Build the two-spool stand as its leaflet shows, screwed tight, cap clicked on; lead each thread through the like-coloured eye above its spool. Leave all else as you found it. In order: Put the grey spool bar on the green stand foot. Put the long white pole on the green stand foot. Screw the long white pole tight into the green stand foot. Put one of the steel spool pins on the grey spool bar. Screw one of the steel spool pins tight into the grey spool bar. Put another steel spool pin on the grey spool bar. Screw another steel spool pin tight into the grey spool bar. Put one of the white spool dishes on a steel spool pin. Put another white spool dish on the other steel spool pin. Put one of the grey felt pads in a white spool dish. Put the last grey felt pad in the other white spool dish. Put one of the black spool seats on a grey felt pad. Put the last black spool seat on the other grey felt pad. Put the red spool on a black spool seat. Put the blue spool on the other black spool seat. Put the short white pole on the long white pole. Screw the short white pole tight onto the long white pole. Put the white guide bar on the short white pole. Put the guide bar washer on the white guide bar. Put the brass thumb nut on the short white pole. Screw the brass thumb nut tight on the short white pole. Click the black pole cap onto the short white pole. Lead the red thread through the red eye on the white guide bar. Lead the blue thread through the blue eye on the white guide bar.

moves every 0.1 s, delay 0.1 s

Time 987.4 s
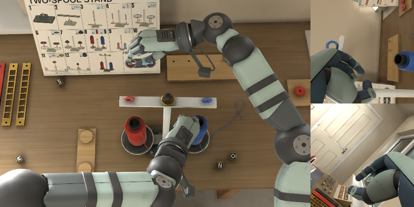C570 R485688344438577484422437499006t513526604i513552605m505537563r492534556e569677291 L512711310484592537438519424006t515474590i515447591m506464562r492466555e449636261

L492553499496483494500
L491554499496482494500e534527525
L491554499497482494500e534532525
L488551497497482494500
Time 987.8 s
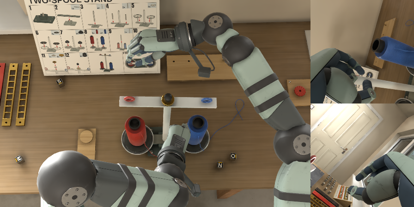C570 R485688344438577484422437499006t513526604i513552605m505537563r492534556e569677291 L509734310484595527461519410006t515474590i515447591m506464562r492466555e464644270

L484548495496482494500
L479544493496482494500
L475539491496482494500
L470535487496482494500
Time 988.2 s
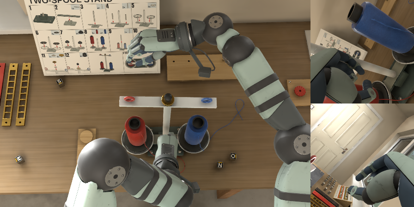C570 R485688344438577484422437499006t513526604i513552605m505537563r492534556e569677291 L502757308487598516491515402006t515474590i515447591m506464562r492466555e476660279

L465530485496482494500
L461526483496482494500e489522514
L458523481496482494500e484520514
L457521481496482494500e483518512
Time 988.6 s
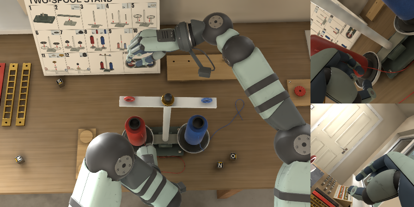C570 R485688344438577484422437499006t513526604i513552605m505537563r492534556e569677291 L489769303492599509514510402006t515474590i515447591m506464562r492466555e475667283

L459519482496483495500e481517511
L468515485497487496500
R500500498 L478510489498491497500
L488505493499495499500
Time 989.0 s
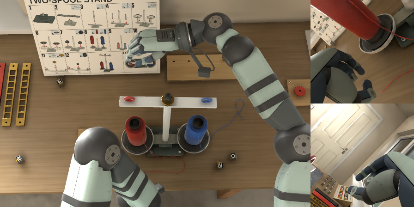C570 R485688344438577484422437499006t513526604i513552605m505537563r492534556e569677291 L473777296499600502537503407006t515474590i515447591m506464562r492466555e468673288

L496501497500498500500
hold
hold
hold
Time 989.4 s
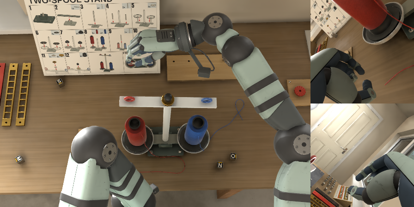C570 R485688344438577484422437499006t513526604i513552605m505537563r492534556e569677291 L470778294500600501542501409006t515474590i515447591m506464562r492466555e467675289

hold
L504506500500502500500
L508512502500504500500
L511518504500505500500
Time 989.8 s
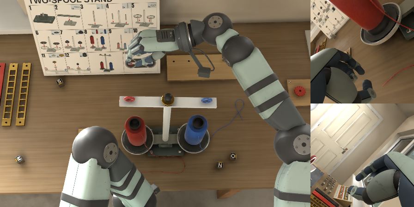C570 R485688344438577484422437499006t513526604i513552605m505537563r492534556e569677291 L471780295500600501540501408006t515474590i515447591m506464562r492466555e467676289

L513522505500506500500
L510522503500505500500
L506519501500503500500
L502515500
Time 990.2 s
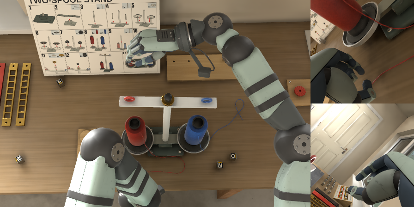C570 R485688344438577484422437499006t513526604i513552605m505537563r492534556e569677291 L475789297500600501533501406006t515474590i515447591m506464562r492466555e469683290

L501512499
L500507498
hold
hold
